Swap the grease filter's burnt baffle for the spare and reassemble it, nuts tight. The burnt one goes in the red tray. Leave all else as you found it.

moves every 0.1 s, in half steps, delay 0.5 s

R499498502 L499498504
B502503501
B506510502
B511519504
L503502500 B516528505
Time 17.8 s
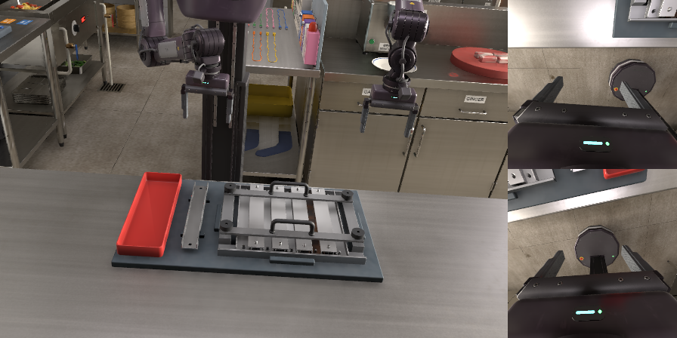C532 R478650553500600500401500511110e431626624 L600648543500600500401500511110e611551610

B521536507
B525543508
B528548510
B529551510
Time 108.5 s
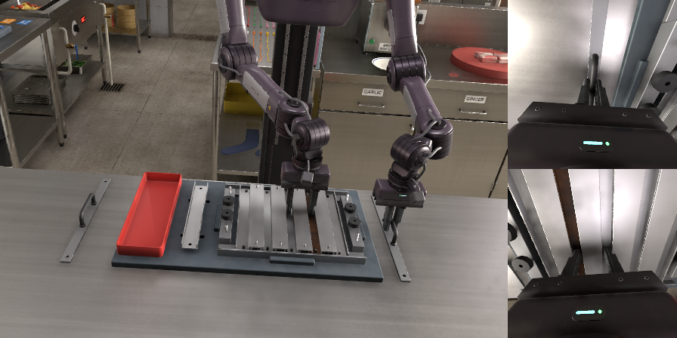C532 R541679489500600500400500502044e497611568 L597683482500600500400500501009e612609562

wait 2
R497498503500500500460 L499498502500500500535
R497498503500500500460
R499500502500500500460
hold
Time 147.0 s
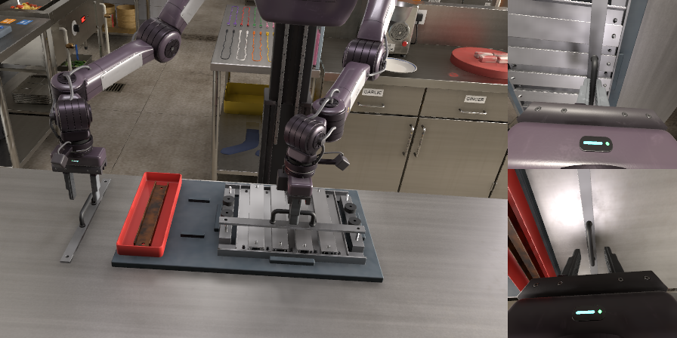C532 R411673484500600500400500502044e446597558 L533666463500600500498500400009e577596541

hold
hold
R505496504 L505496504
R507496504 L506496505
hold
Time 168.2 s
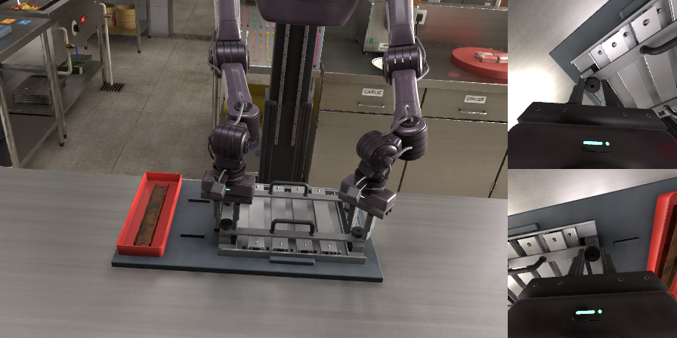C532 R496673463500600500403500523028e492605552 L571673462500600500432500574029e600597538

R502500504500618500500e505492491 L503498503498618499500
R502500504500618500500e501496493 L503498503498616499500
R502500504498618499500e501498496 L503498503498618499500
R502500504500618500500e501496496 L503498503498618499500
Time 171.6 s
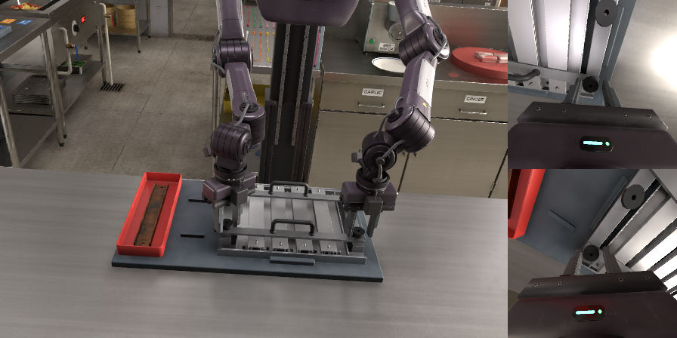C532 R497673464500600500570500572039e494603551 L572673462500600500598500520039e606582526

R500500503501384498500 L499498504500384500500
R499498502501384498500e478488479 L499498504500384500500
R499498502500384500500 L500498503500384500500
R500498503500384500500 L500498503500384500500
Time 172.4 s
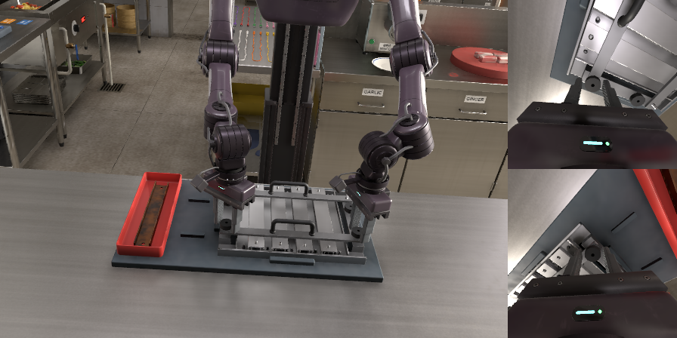C532 R496673463500600500415500552039e485605553 L572673462500600500459500591039e603592534

R500498503501384498500 L500498503498384499500
R500498503500384500500 L500498503498384499500
R500498503500384500500 L500498503500384500500
R499496504500384500500 L500498503500384500500
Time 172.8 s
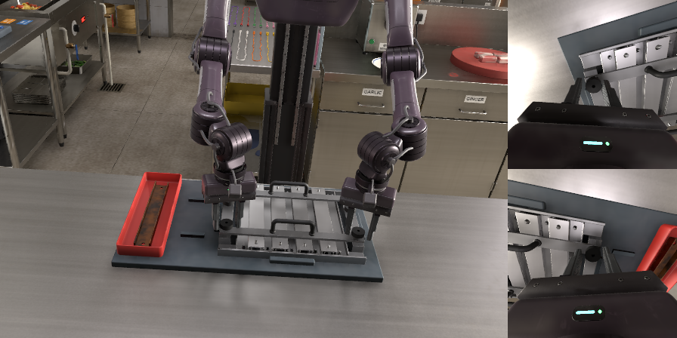C532 R497673463499600500406499465039e481603549 L572673462500600500403500524039e599598540

R499496504500384500500 L502498501498384499500
R500498503500384500500 L500496500498384499500
R500498503500384500500 L502498501500384500500
R500496503500384500500 L500498503500384500500
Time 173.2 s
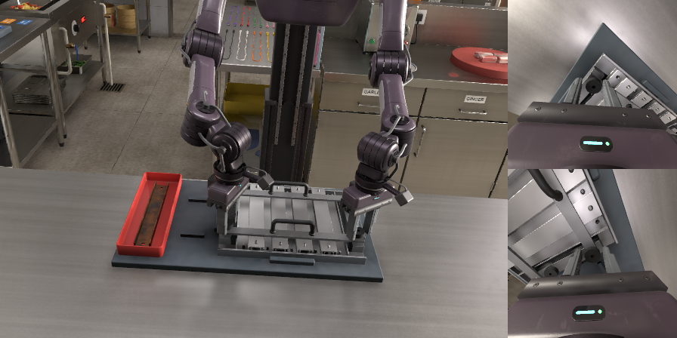C532 R497673463500600500469500405039e476597542 L572673462500600500421500439039e595603547

R500496503500384500500 L502498504498384499500
R500498503500384500500 L500498503498384499500
R502498504500384500500 L502498501498384499500e482488488
R500496503500384500500 L502498501500384500500
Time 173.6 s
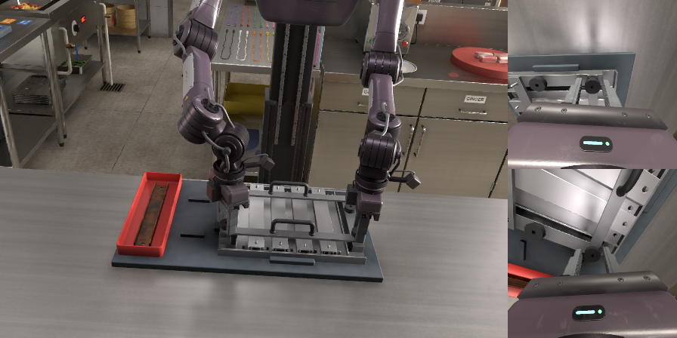C532 R496673463500600500545500411039e472590536 L572673462500600500487500401039e590605551

R500496503500382500500 L503498503500384500500
R500496503500390500500 L502498504500392500500
R502498504500432500500 L500498503500434500500
L499498504501478498500
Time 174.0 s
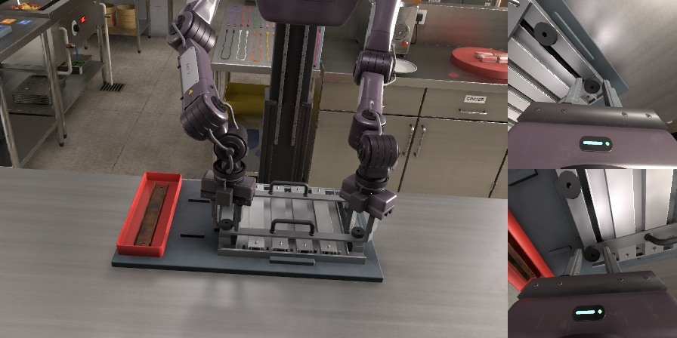C532 R496673463500600500599500490039e470585532 L572673462500600500577500436039e586605551

hold
L503498503
R502496504500502500461 L503498503500502500461
R502496504500506500500 L503498503500508500500
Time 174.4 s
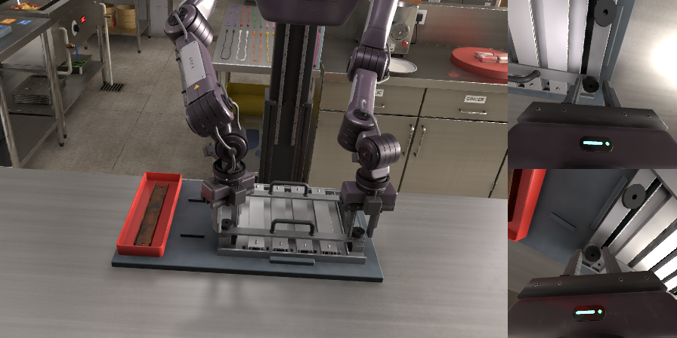C532 R496673463500600500579500561039e468581529 L572673462499600500600501507039e581602548

R502498504500520500500 L502496501500520500500
R502498504500558500500 L503496503498558499500
R502498504500596500500 L506498502497598500500
R502498504498614499500e510520510 L506498502500616500500
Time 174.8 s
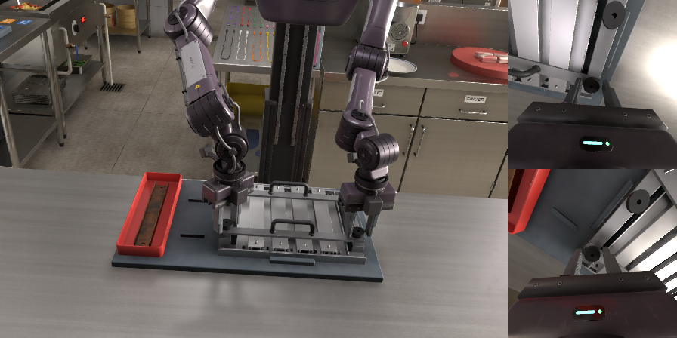C532 R496673463500600500573500569039e468580529 L572673462500600500599500517039e580601547

R502498504500618500500 L506498502500618500500
R502498504500618500500 L505498504500618500500
R502498504500618500500 L506498502498618499500
R502498504500618500500 L505498504498618499500
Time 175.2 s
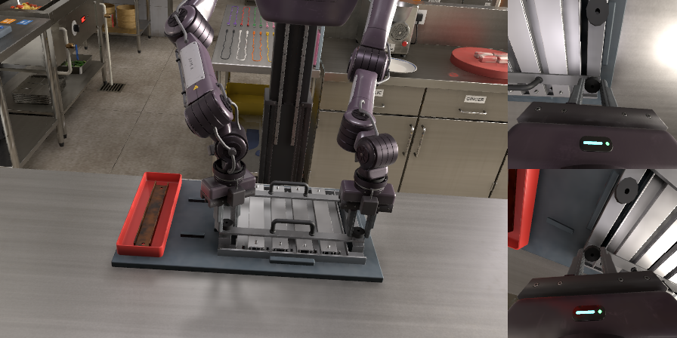C532 R496673463500600500590500543028e469581530 L571673462500600500599500485029e581602548

R503498505500616500500e516522516 L506498502498618499500
R503498503500616500500 L506498502498620499500
R503498503500618500500 L506498502498620499500
R503498503500618500500 L506498502498618499500
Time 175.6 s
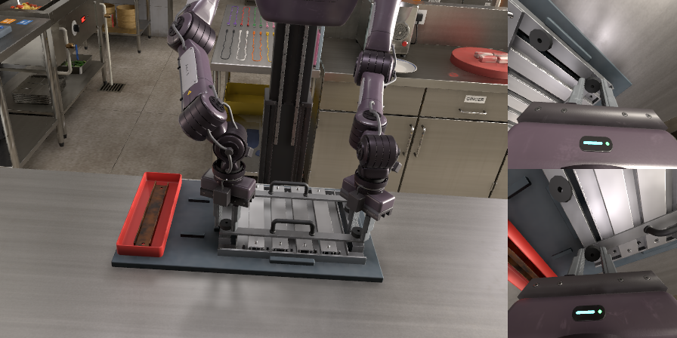C532 R496673463500600500590500456028e470586533 L571673462500600500550500413029e586605551

R503498503500616500500 L503498503498618499500
R503498503500616500500 L503498503498618499500
R503498503500618500500 L503498503500618500500e525478464
R503498503500618500500 L505498504500618500500
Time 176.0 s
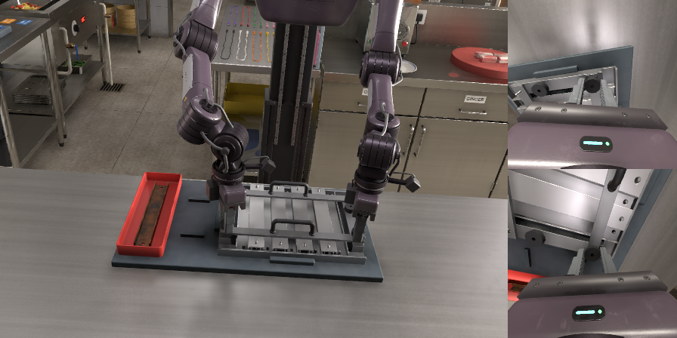C532 R496673463500600500522500402028e472591537 L571673462500600500463500407029e590605551

R503498503500616500500 L505498504500620500500
R503498503500616500500 L505498504500620500500
R503498503500616500500 L503498503500618500500
R502498501499616502500 L503498503498618499500
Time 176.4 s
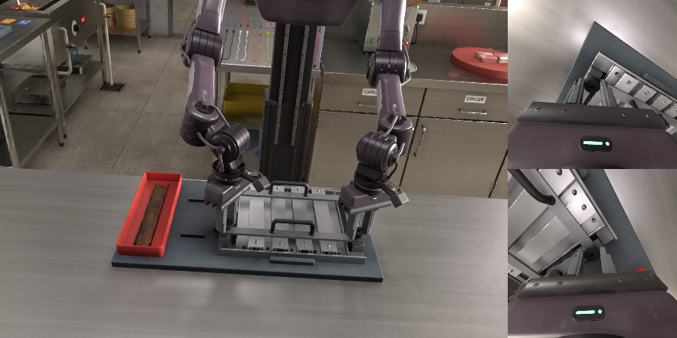C532 R496673463500600500437500422028e476597542 L571673462500600500405500470029e594604547

R502498501499616502500 L503498503498618499500
R502498501500618500500 L503498503500618500500
R502498501500618500500 L505498504498618499500
R502498501500616500500 L503498503498620499500
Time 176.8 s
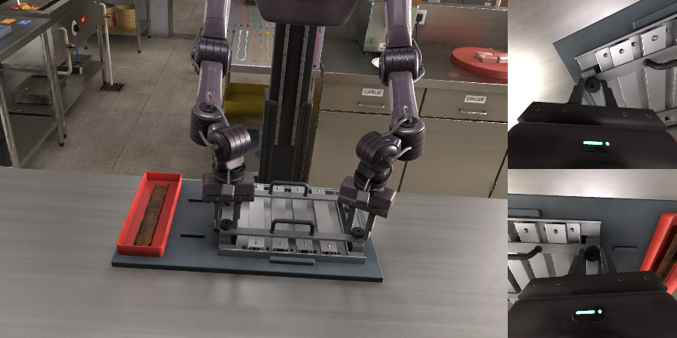C532 R496673464500600500401500489028e481603548 L571673462500600500412500547029e599599540

R502498501500616500500 L503498503498620499500
R502498501500616500500 L503498503498618499500
R500498503500616500500 L503498503498618499500
R500498503500616500500 L503498503498618499500
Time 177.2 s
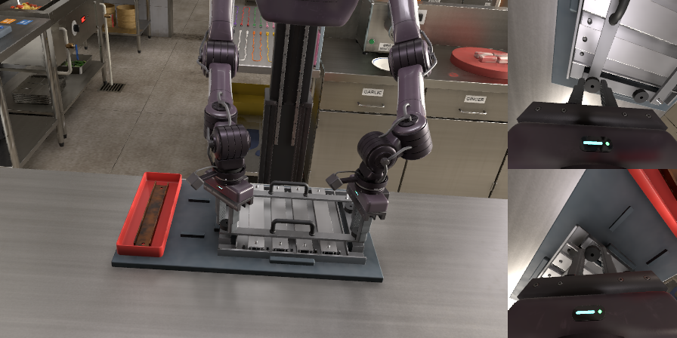C532 R496673464500600500438500579028e486606553 L571673462500600500492500600029e603592534

R500498503500616500500 L503498503498618499500
R500498503500618500500 L503498503498618499500
R500498503500618500500e525478476 L503498503497618500500
R500498503500616500500 L503498503499618502500
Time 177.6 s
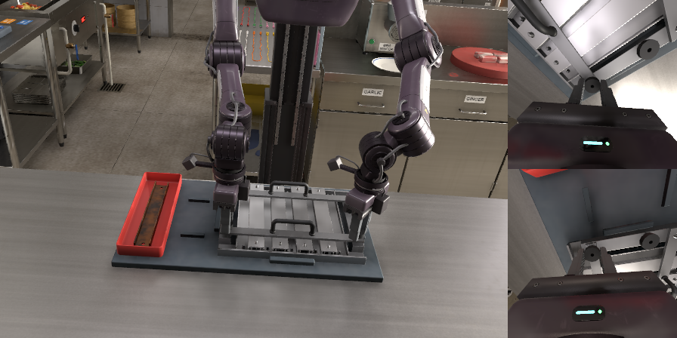C532 R496673463500600500512500599028e490606553 L571673462500600500565500576029e604586529

R502498504500608500500 L503498503500610500500
R502498504500566500500 L503498503500568500500
R502498504500522500500 L503498503500524500500
hold
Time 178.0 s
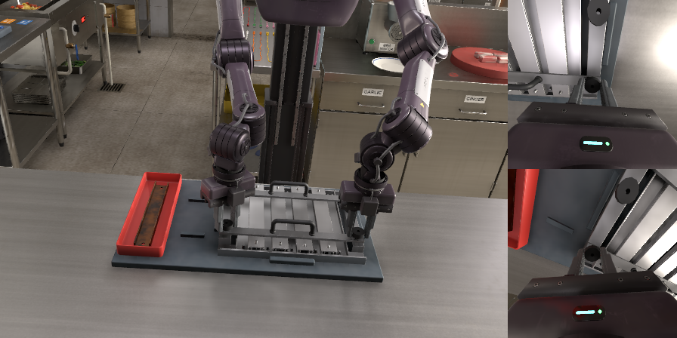C532 R496673463500600500591500542028e495603550 L571673462500600500599500485029e605582526

hold
R500498503500500500500 L502498504
hold
hold
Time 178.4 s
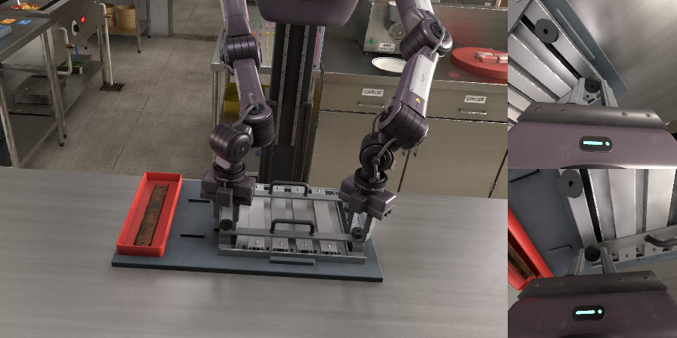C532 R496673463500600500598500481028e500599547 L571673462500600500571500429029e605578524

hold
R500498503500500500500
hold
hold
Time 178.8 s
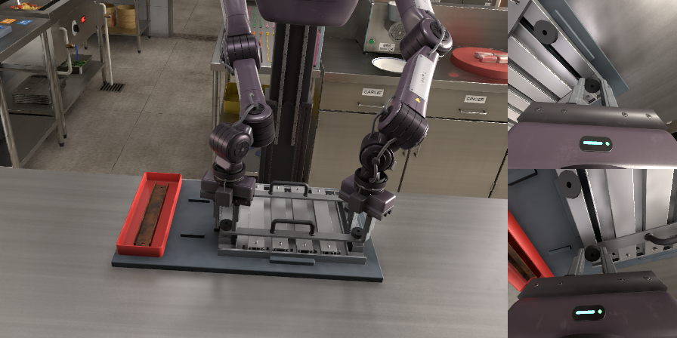C532 R496673463500600500598500479028e500599546 L571673462500600500570500429029e605578524

hold
R500498503500498500510 L502498504500498500510
R502498504500490500500 L502498504500494500500
R502498504500476500500 L503498503500480500500
R502498504500440500500 L503498503500440500500
R499496502500402500500 L501498506500402500500
R497498503500386500500 L498498506500386500500
R497498503500384500500 L496498505500384500500
R497498503498384499500 L499498504500384500500
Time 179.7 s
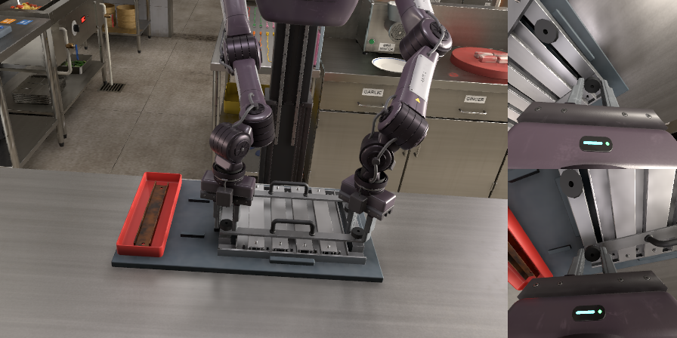C532 R497673463500600500599500484034e500599546 L572673462500600500573500431038e605578524

R497498503498384499500 L501498506500382500500
R500498503500384500500 L500496503498382499500
R500498503500384500500 L500498503498384499500
R500498503500384500500 L500498503500384500500
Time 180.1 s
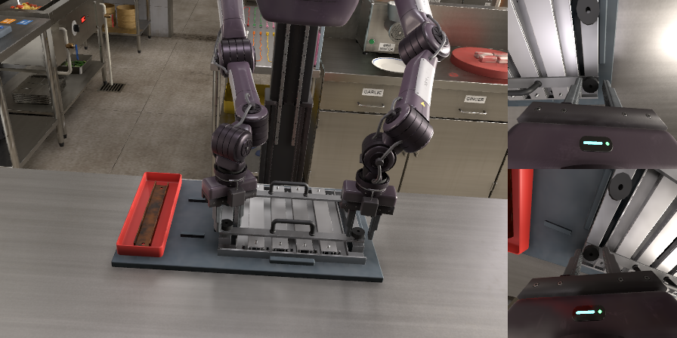C532 R497673463500600500584500555038e496602550 L572673462500600500600500498039e605581525

R499498502500384500500 L499498504500382500500e487522515
R500498503501384498500 L499496504500382500500
R500498503501384498500e478488479 L499498504500384500500
R500498503500384500500 L500498503500384500500
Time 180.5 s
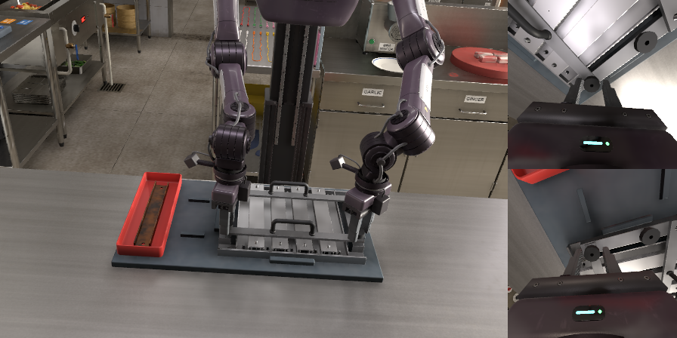C532 R497673464499600500521500598038e491605553 L572673462500600500572500569039e605585528

R499498502500384500500 L500498503499384502500
R500498503501384498500 L500498503499382502500
R500496503501384498500 L500498503500382500500
R500498503500384500500 L499498504500384500500
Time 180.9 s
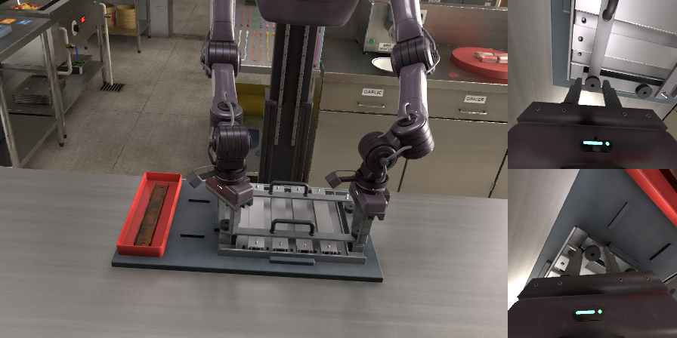C532 R497673464500600500428500570038e487606554 L572673462500600500480500598039e603590532

R500498503500384500500 L500498503500384500500
R500498503501384498500 L500498503500384500500
R500498503501384498500 L500496503498384499500
R500498503500384500500 L500498503498384499500
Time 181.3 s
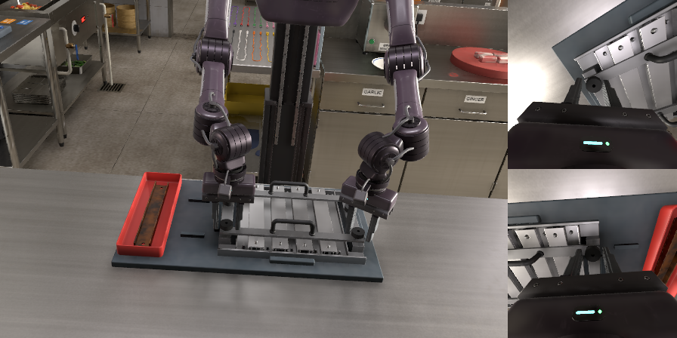C532 R497673463500600500401500487038e482603550 L572673462499600500411500545039e601596538

R499496504500384500500 L499498502500384500500
R500496503500384500500 L500498503500384500500
R502498501500384500500 L500498503498384499500
R500498503500384500500 L503498503498384499500
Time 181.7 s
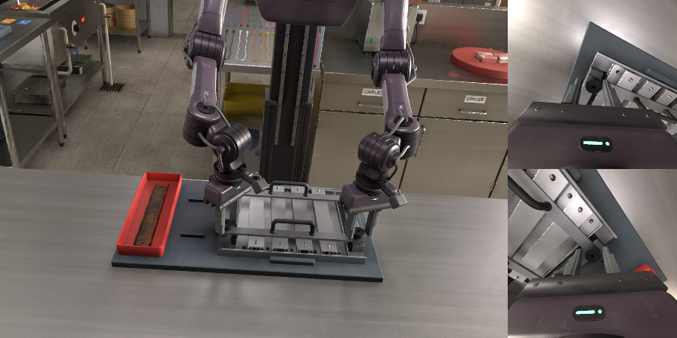C532 R497673463500600500448500415038e477598543 L572673462500600500409500458039e596602545

R500496503500384500500 L502498501500384500500
R500496503500384500500 L500498503500384500500
R499498504500384500500 L500498503498384499500
R502498504500382500500 L502498501498384499500e482490488
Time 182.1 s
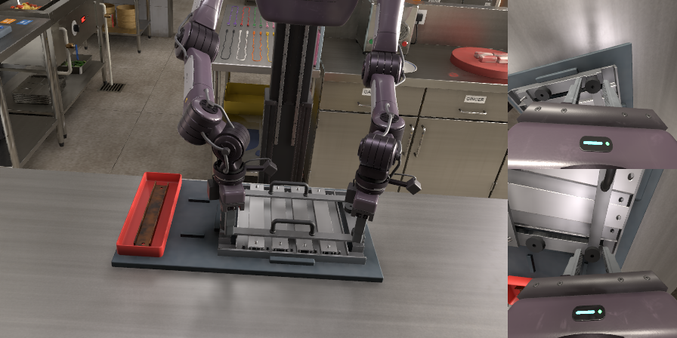C532 R497673463500600500535500406038e472592537 L572673462500600500476500403039e591605550

R502496504500382500500 L502498501500384500500
R502496504500384500500 L502498501500384500500
R500496503500392500500 L500498503500392500500
R500496503500432500500 L502496504501434498500
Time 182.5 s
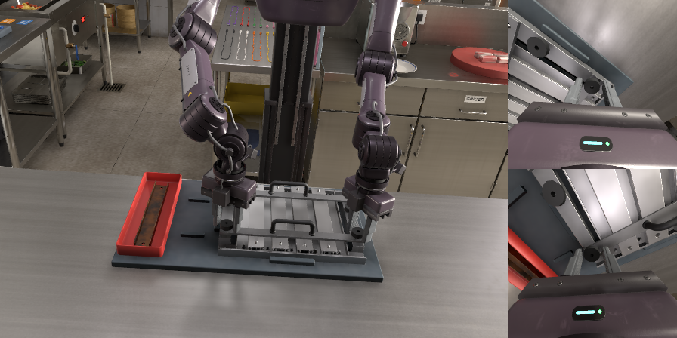C532 R497673463500600500591500458038e470586533 L572673462499600500552501414039e587605551

L502498504501478498500
hold
L502498504
R502498504500500500461 L502496504500504500461
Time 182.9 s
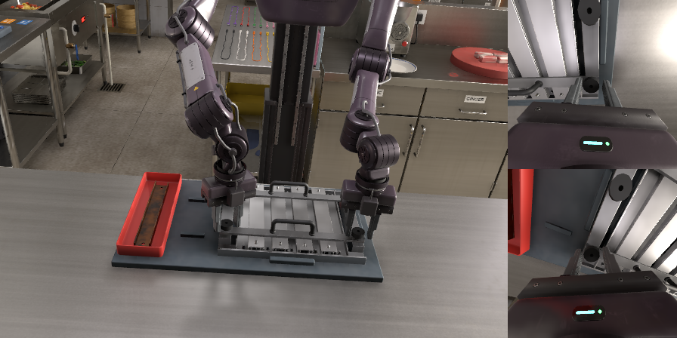C532 R497673463500600500585500553038e469582530 L572673462499600500600501497039e582603549

R502498504500506500500 L502498504500508500500
R502498504498520499500 L502498501498520499500
R502498504498558499500 L502498501498558499500
R501498506500598500500 L500498503500596500500
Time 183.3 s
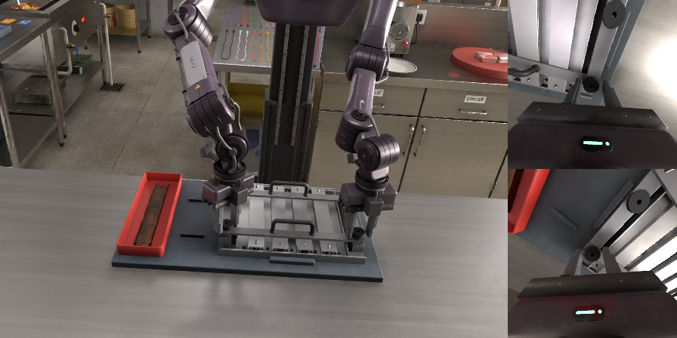C532 R496673463500600500572500569038e468581529 L572673462500600500599500517039e580601547

R501498506501616498500 L505498504500614500500
R503498505501616498500e517518511 L505498504500618500500
R503498505500616500500 L505498504500618500500
R503498505500618500500 L505498504500618500500
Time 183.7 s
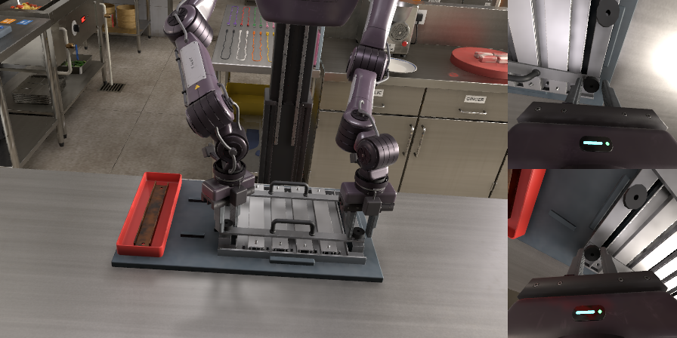C532 R497673463500600499581500559029e468581529 L571673462500600500600500503030e580602548

R503498505500618500500 L505498504500618500500
R503498505500618500500 L506498502500620500500
R505498504498616499500 L506498502500618500500
R505498504498616499500 L506498502500618500500
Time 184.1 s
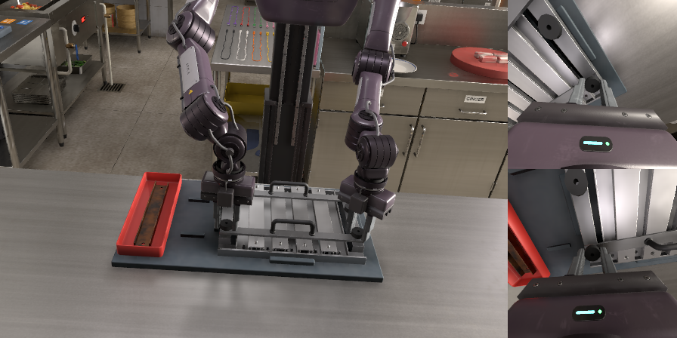C532 R496673463500600500597500477029e469585532 L571673462500600500568500427028e585604550

R505498504498618499500 L506498502500618500500
R506498502498618499500 L506498502500618500500e523484469
R506498502498616499500 L506498502498618499500
R506498502498616499500 L506498502498618499500
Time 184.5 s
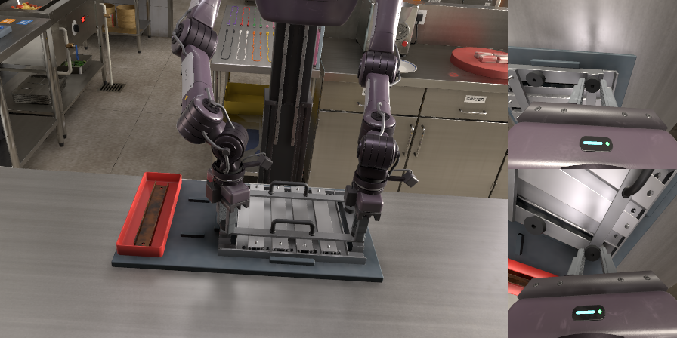C532 R496673463500600500543500410029e471589535 L571673462500600500485500401028e589605551

R504498501498618499500 L504498501498618499500
R504498501498618499500 L504498501498620499500
R504498501500618500500 L504498501498618499500
R503498500500618500500 L504498501498618499500
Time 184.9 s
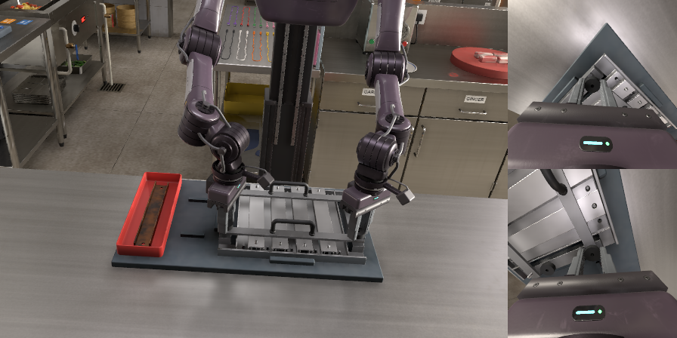C532 R496673464500600500456500410029e474595540 L571673462500600500413500450028e593604548

R503498500499616502500 L503498503498618499500
R503498500499616502500 L503498503498618499500
R503498500499618502500 L503498503498620499500
R502498501499618502500 L503498503498620499500
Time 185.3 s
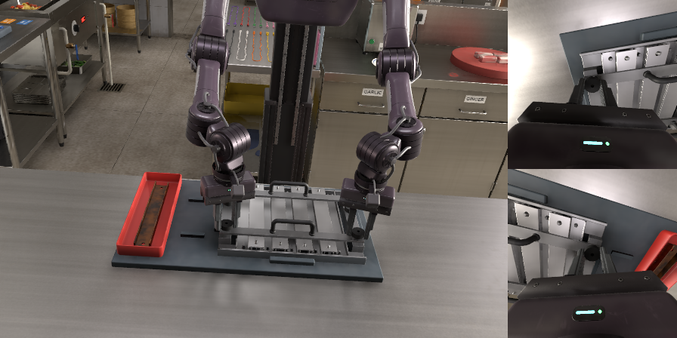C532 R496673464500600500405500467029e479601547 L571673462500600500403500526028e598600542

R502498501500618500500 L503498503498618499500
R502498501500618500500 L503498503498618499500
R500498503500616500500 L503498503498618499500
R500498503500616500500 L503498503497618500500
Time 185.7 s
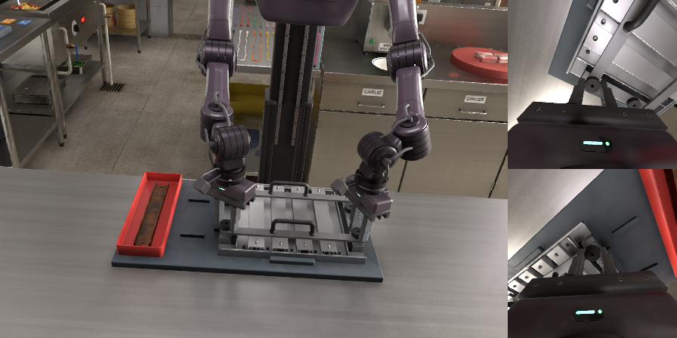C532 R497673464500600500415500553029e484605552 L571673462500600500460500592028e602593535

R500498503500618500500 L503500503497618500500
R500498503500618500500 L503500503497618500500
R500498503500618500500 L503500503497618500500
R500498503500616500500e526478475 L505500504498616499500
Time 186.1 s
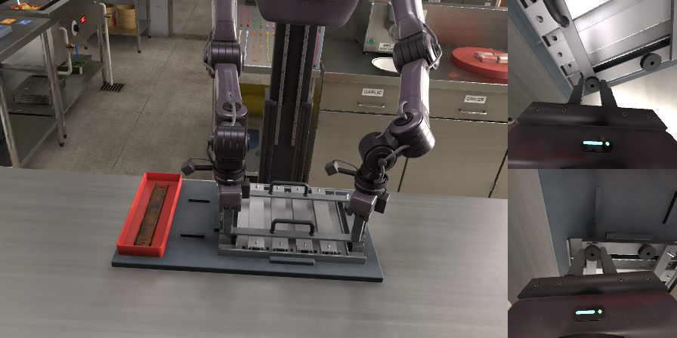C532 R497673463500600500501500600029e489606554 L571673462500600501557500582028e604587530

R502498504500616500500 L505500504498618499500
R501498506500610500500e525476474 L505500504500610500500
R501498506500568500500 L505500504500568500500
R502498504500524500500 L505500504500524500500
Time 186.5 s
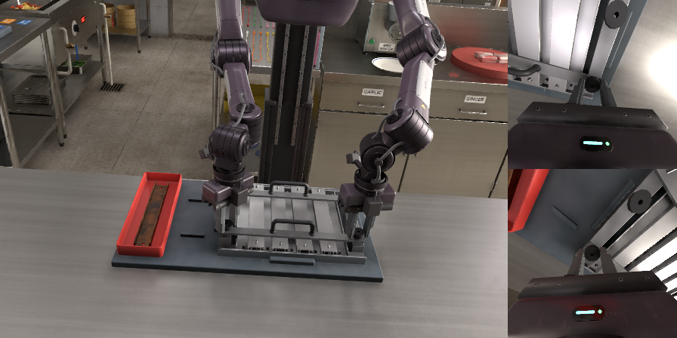C532 R497673463500600500571500570029e494604551 L571673462500600500598500518028e605583526

hold
hold
R500498503500500500500 L502498504500500500500
hold
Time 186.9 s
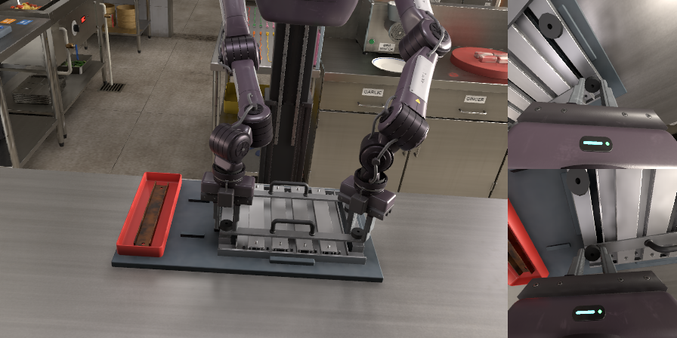C532 R496673463500600500599500485029e499600547 L571673462500600500573500432028e605579524

hold
hold
R500498503500500500500
hold
hold
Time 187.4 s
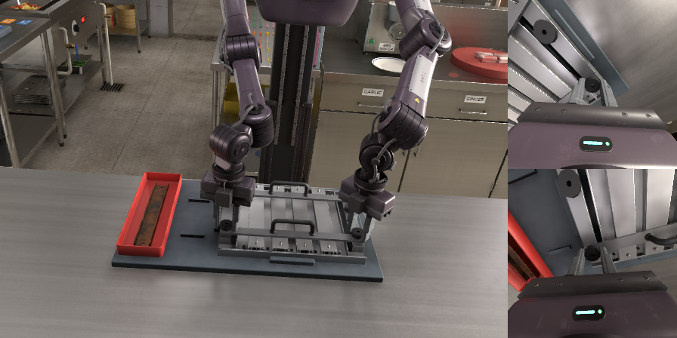C532 R496673463500600500598500479029e500599547 L571673462500600500570500428028e605578524

hold
R500498503500498500510 L502498504500498500511
R502498504500492500500 L502498504500492500500
R503498505500478500500 L505498504500478500500
R503498505500440500500 L505498504500440500500
R499498504500402500500 L502498504500402500500
R497498503500386500500 L496498505499386502500
R497498503500384500500 L496498505500384500500
R497498503500384500500 L499498504500382500500
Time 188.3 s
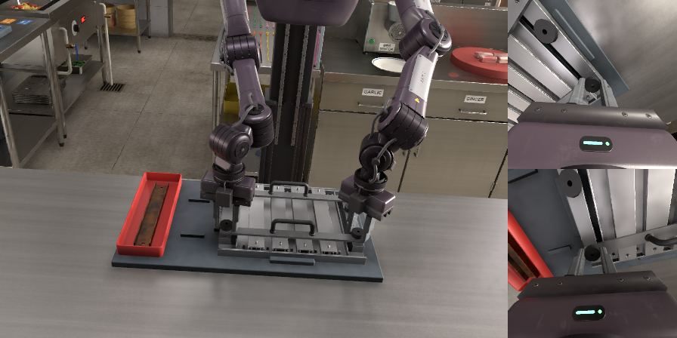C532 R496673463500600500598500482029e500599547 L571673462500600500571500430028e605578524

R497498503498384499500 L499498504500382500500
R500498503498384499500 L502498504500384500500
R500500503500384500500 L500498503500382500500
R500498503500384500500 L500496503500382500500
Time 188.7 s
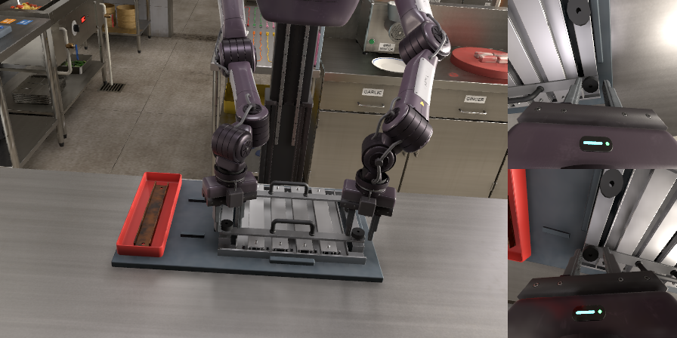C532 R497673463500600500589500545039e496603550 L572674462500600500599500486039e605581526

R499498502501382498500 L499498504500384500500e487522515
R499498502501384498500 L499498504500384500500
R499498502500384500500e477488481 L499498504500382500500
R500498503500384500500 L500498503500384500500
